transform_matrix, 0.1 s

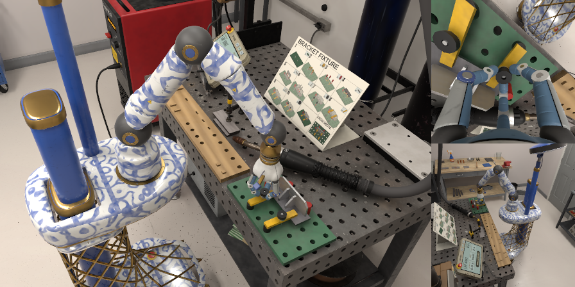R 384 -254 72, 0 1 -100, -8 100 1, 27, tips 0 -19 147, 19 10 147, -20 13 147. Base. Camera -161 -922 1031, 36 66 -66, 88 -47 0
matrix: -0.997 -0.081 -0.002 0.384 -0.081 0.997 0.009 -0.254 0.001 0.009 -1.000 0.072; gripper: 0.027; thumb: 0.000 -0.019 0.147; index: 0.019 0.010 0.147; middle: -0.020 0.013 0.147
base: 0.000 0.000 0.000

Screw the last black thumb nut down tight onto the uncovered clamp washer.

matrix: -0.946 0.323 0.002 0.384 0.323 0.946 0.009 -0.254 0.001 0.009 -1.000 0.072; gripper: 0.008; thumb: 0.000 -0.001 0.137; index: -0.004 -0.002 0.133; middle: 0.006 -0.003 0.132
